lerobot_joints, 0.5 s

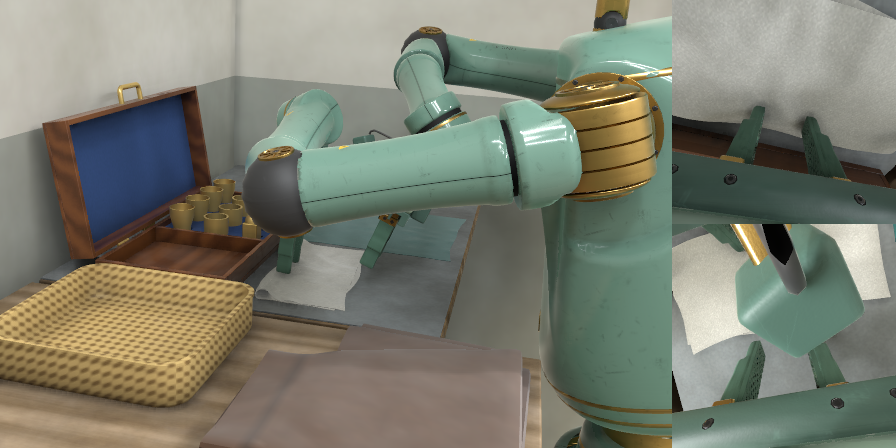R joints 111 7 -102 123 -144 101 -100, 404 25 44, 36 6 -93, 15 -99 0, 42. L joints 89 19 -80 97 109 -118 -54, 527 47 18, 11 1 -99, -19 98 -1, 40. Torso joints 200. Base. Camera 64 1033 411, 35 -89 -29, -92 -38 5
{"right_j1.pos": 110.8, "right_j2.pos": 7.1, "right_j3.pos": -102.3, "right_j4.pos": 123.4, "right_j5.pos": -143.7, "right_j6.pos": 101.4, "right_j7.pos": -100.4, "right_grip.pos": 38, "left_j1.pos": 89.1, "left_j2.pos": 18.9, "left_j3.pos": -79.7, "left_j4.pos": 97.2, "left_j5.pos": 108.9, "left_j6.pos": -117.9, "left_j7.pos": -54.0, "left_grip.pos": 36, "t1.pos": 200.1, "forward.pos": 0.0, "left.pos": 0.0, "turn_left.pos": 0.0}

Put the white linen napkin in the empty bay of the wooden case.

{"right_j1.pos": 110.8, "right_j2.pos": 7.1, "right_j3.pos": -102.3, "right_j4.pos": 123.4, "right_j5.pos": -143.7, "right_j6.pos": 101.4, "right_j7.pos": -100.4, "right_grip.pos": 38, "left_j1.pos": 88.8, "left_j2.pos": 18.8, "left_j3.pos": -79.7, "left_j4.pos": 96.9, "left_j5.pos": 108.5, "left_j6.pos": -117.7, "left_j7.pos": -54.4, "left_grip.pos": 36, "t1.pos": 200.1, "forward.pos": 0.1, "left.pos": 0.1, "turn_left.pos": 0.0}
